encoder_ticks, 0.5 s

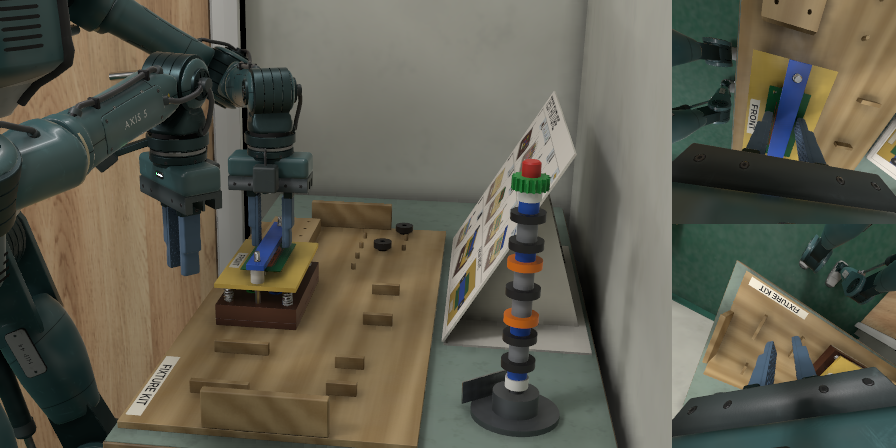R joints 56 46 -69 125 69 -99 29, 347 -157 157, 0 1 -100, -70 71 1, 23. L joints 51 30 -69 107 58 -98 -22, 399 99 101, 0 0 -100, 100 0 0, 32. Torso joints 450. Base. Camera 669 -1205 557, -13 94 -31, 99 14 1
2683,2568,1267,3474,2829,918,2378,23,2631,2393,1264,3262,2709,933,1793,32,450,0,0,2048

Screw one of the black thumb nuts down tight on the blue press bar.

2683,2567,1267,3474,2829,918,2379,23,2648,2438,1320,3259,2748,906,1839,40,450,0,0,2048
